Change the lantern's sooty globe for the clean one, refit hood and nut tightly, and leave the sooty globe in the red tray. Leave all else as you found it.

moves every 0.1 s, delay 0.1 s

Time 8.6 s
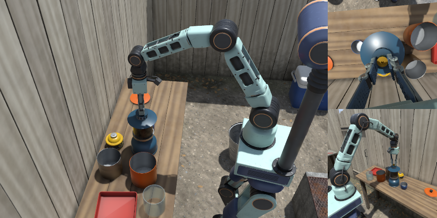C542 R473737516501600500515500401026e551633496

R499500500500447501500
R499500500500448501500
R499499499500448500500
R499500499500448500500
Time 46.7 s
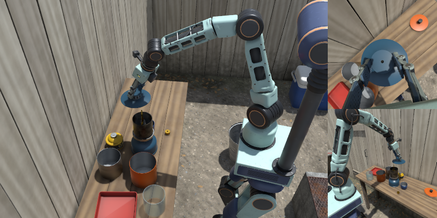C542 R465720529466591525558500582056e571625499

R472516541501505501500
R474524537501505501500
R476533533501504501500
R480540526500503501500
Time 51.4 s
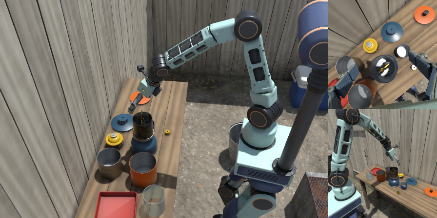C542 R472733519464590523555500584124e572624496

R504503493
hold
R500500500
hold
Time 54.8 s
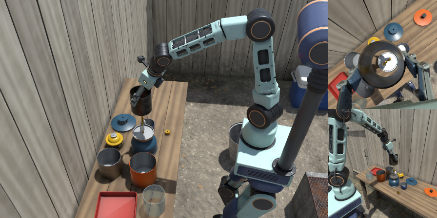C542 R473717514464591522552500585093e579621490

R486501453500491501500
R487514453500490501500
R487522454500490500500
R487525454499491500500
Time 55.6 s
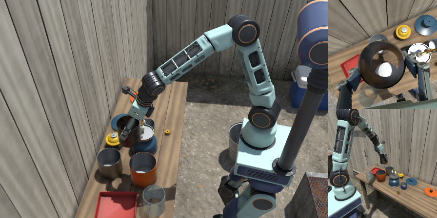C542 R461730474460591512527499596093e565625489

R488526455499491500500
R488526456500491500500
R488527457500491500500
R489528457499492500500
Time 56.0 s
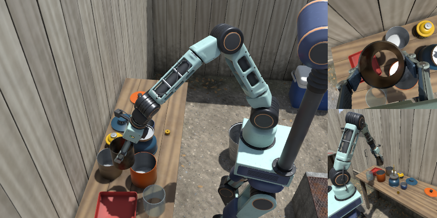C542 R455742455459591507514499599093e552631486

R489529459499492501500
R489531460499492501500
R491533464500493500500
R492533469500494500500
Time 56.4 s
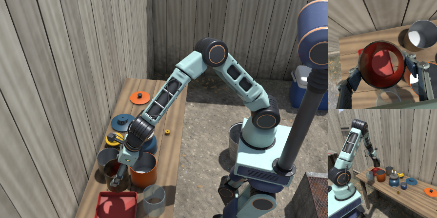C542 R450756437458591501502500600093e539640480

R494532477500495501500
R496529484499496501500
R498524491
R499518497
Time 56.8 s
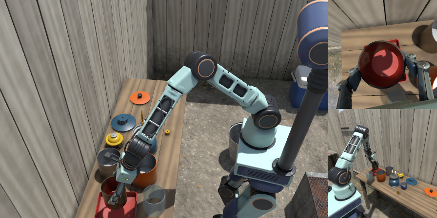C542 R448770428458591498495500600093e530650473

R500510499
hold
hold
hold
hold
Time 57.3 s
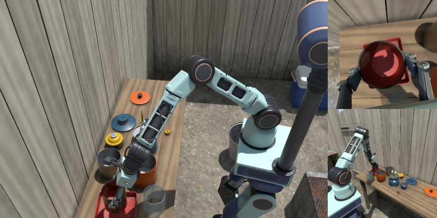C542 R447774427458591498495500600093e528652471

hold
R500510500
R500520500
R500524500
R500520500
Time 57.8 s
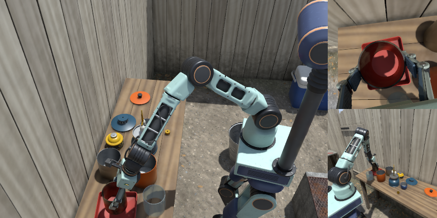C542 R447778427458591498496500600093e526654470

R500516500
R500513500
R501510500
R501507501
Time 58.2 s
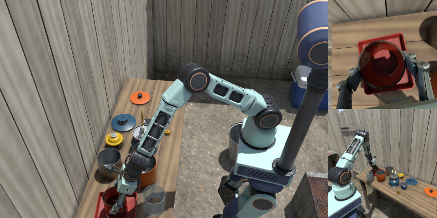C542 R447786427458591498495500600093e524658467

R501503500
hold
R500500500
hold
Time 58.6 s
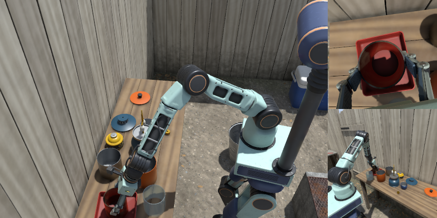C542 R447788428458591498495500600093e523659466

R500500500500499500522
hold
R500500500500500500500
hold
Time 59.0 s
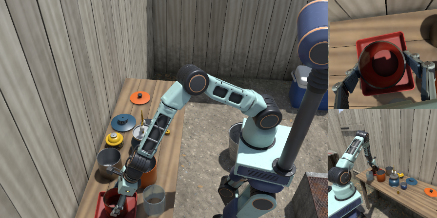C542 R447788428458591498495500600111e523659466

hold
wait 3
R500482500
R502465500500500500508
R515460502500501500500
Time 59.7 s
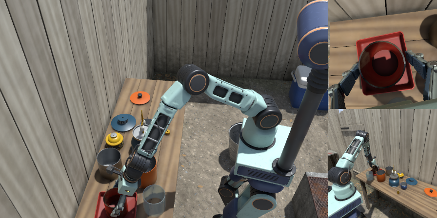C542 R447785427458591498495500600116e524658467

R530467503500502499500
R543479505500503499500
R550490506500504499500
R552495506500504499500
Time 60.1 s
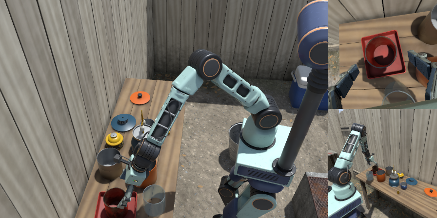C542 R459771429458591499497500600124e535644469

R550496505501504499500
R544498505501503498500
R537501504500503498500
R526507503
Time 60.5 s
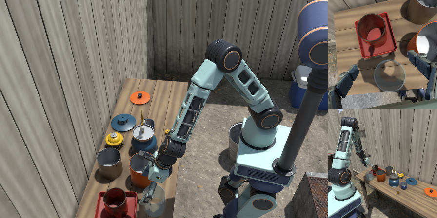C542 R480769430458591501503500600124e548634465

R517511502
R508508500
R503503501
hold
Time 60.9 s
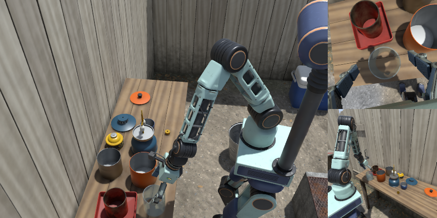C542 R488772431459591502505500600124e551633463

hold
R499515500500501500488e487509495
R498530500e478518489
R498533499
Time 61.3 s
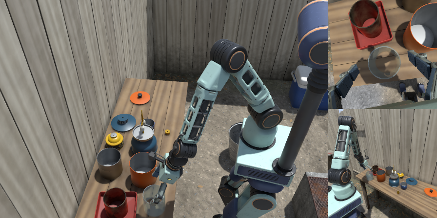C542 R488774432460591502505500600123e548634462

R499528500
R500521500
R500516500
R500508500
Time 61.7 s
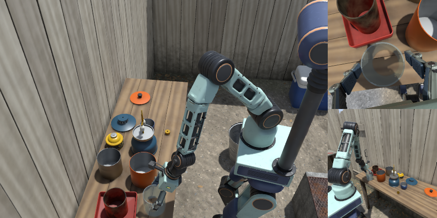C542 R488786431460592502505500600112e540642458

R500502500
hold
R500500500500500500478
hold
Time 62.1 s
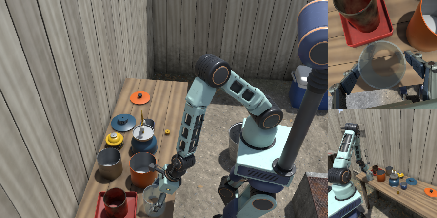C542 R488789431460591502505500600112e538644458

hold
hold
hold
hold
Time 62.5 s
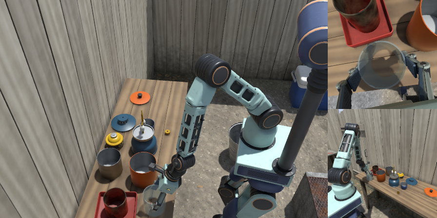C542 R488789432460591502506500600094e538644458

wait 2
R500483500
R500465501
R500453503
R500449505
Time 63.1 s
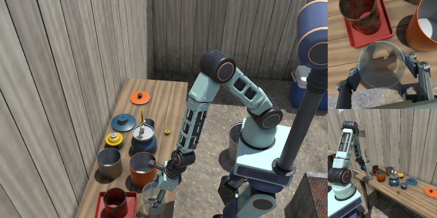C542 R488781432460591502505500600094e544639459

R498448509500502500500
R498449513
R497450517500503500500
R496451521501504500500
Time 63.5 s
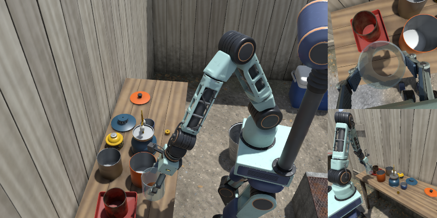C542 R487759435459591502507501600094e559627469

R495454526501504500500
R494457530500505500500
R493461535500506500500
R492465539501507500500
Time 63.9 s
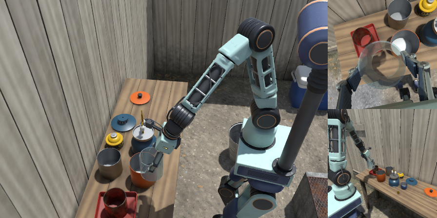C542 R485740446460591505514500599094e574621476

R492471542501508500500
R491474544500508500500
R491477548500508500500
R491481549501508500500
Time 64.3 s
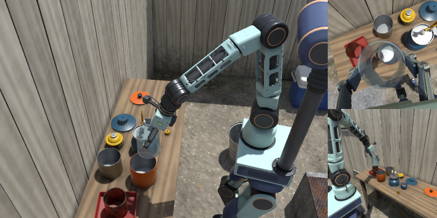C542 R482726464461591510525500597094e584619477

R490484549501509500500
R490484550501509500500
R491485550500509500500
R491485549500509500500
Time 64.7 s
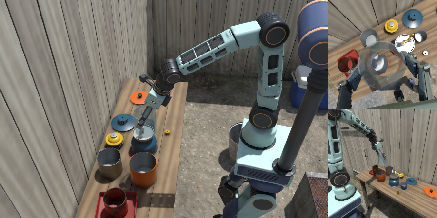C542 R478719485463592515537500593094e585619479

R491488546501508501500
R491491544501508501500
R493497539501507500500
R494504532500506500500
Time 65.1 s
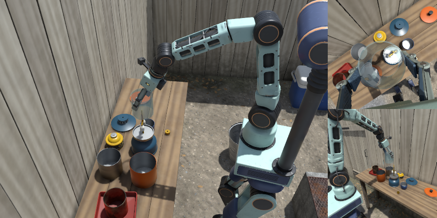C542 R475713506465591519548500588094e582620483

R496510521
R498513510500502501500
R500509504501501500500
hold
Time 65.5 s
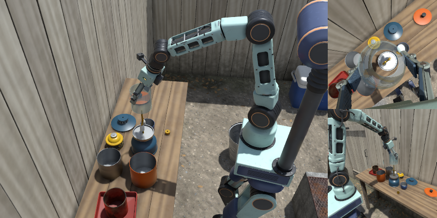C542 R473717516466592521553501585094e578621487

hold
hold
R500517499
R500536500
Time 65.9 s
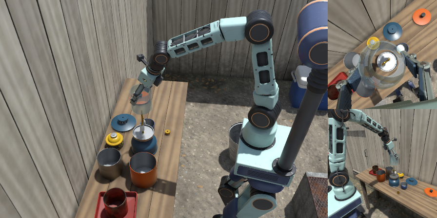C542 R473718516466591522553500585094e577621487

R499549500
R500552500
R501550500
R501546499
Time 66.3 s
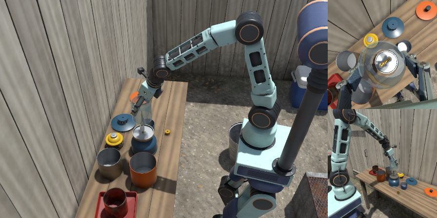C542 R473737516466592522553500585094e569624490

R500539499
R500531500
R501522500
R501514500
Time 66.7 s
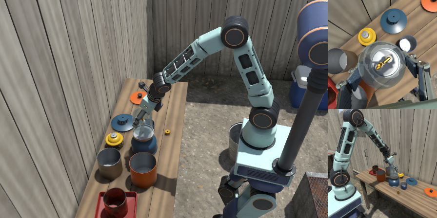C542 R473755516466592522553500585094e559629492

R500509500
R500508500
hold
hold
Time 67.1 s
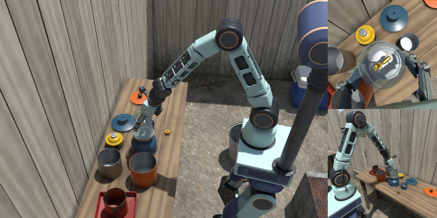C542 R473760516466592522553500585094e555631492

hold
hold
R500501500500500500519
hold
hold
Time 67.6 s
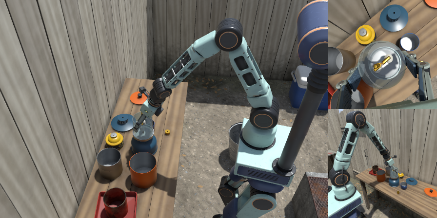C542 R473760516466591522553500585095e555631492

hold
hold
hold
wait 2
R500483500
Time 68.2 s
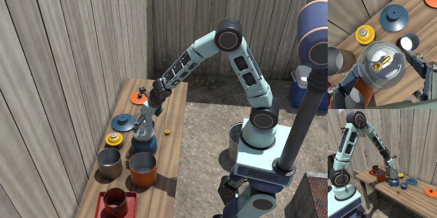C542 R473760516466591522553500585114e555631492

R500465501
R497454506500501500500
R492457512500502500468
R482477525500503500500
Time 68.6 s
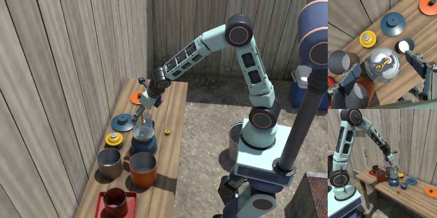C542 R472746518466591522554500584114e563627493

R474498536500504500500
R472516541500505500500
R472523541501505501500
R474527539501505502500
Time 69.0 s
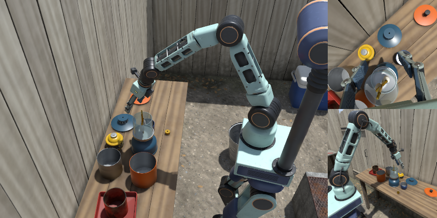C542 R462746533468591524559500580082e558631499

R475528537501505502500
R475531536501505501500
R476534533501504501500
R480535529501503502500
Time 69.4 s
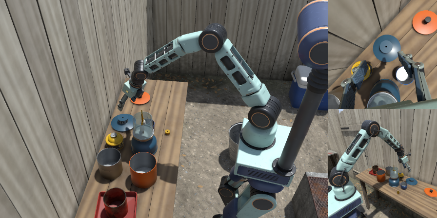C542 R451759549469591527565500576082e544643509

R483535525501503502500
R487534519501503501500
R491531512
R495526506
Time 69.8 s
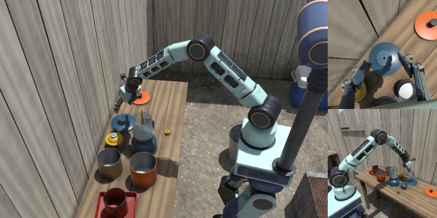C542 R445774559469591529568500573082e535657515

R498520503501500501500
R499512501
hold
hold
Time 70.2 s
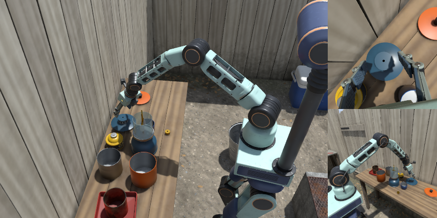C542 R444781560469590530568500573082e531663516

hold
R500511500500500500490
R499522501
R499526501
R498521501
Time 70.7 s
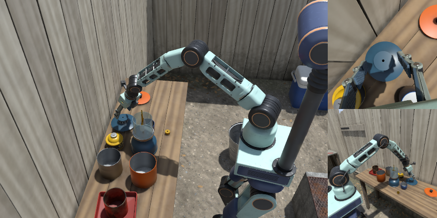C542 R444785561469590530568500573074e529666516

R499515500
R500512499
R500507500
hold
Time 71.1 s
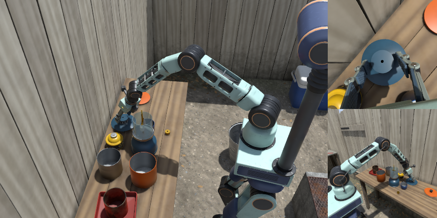C542 R443793561469590530568500573072e526671516

hold
R501500500500500500478
hold
hold
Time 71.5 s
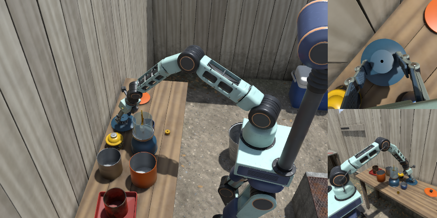C542 R443794561469590530568500573068e526671516

hold
R500500500
hold
hold
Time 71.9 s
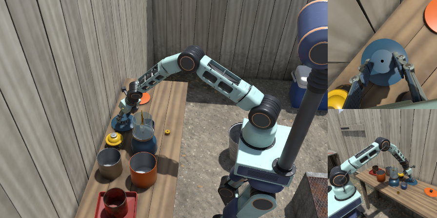C542 R443793561468590530568500573056e526671516

hold
R500482500
R500463500
R501448499
R501445497
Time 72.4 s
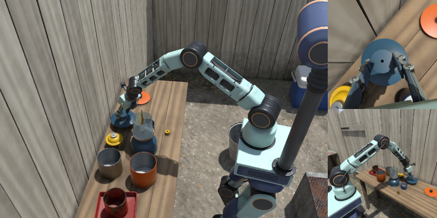C542 R444783561469590530568500573056e529666516

R502445496e519470494
R503445495e520471493
R505445493500499500500e521472493
R507446492e522473492
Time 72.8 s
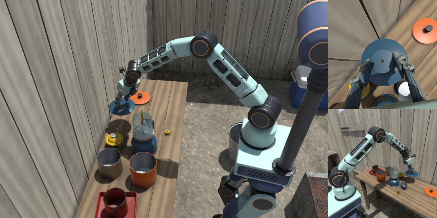C542 R445759559468590530568500573056e537653514

R509448488500498500500e523473490
R511449485500498500500
R514451480500498500500
R517456474500497500500
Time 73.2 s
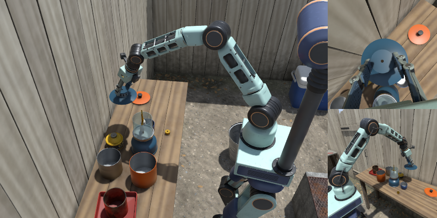C542 R449737553467590529566500575056e548641509

R522463468500496500500
R526472463499495499500
R529480459499495499500
R531487457500495499500
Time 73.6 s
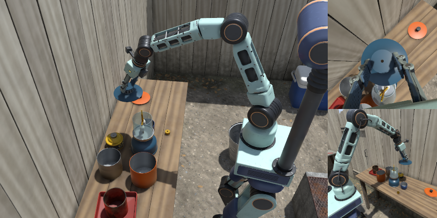C542 R459722538466590526561500579056e561630501

R531493456500495500500
R530500457500495500500
R524512466499496499500
R516524477499497499500
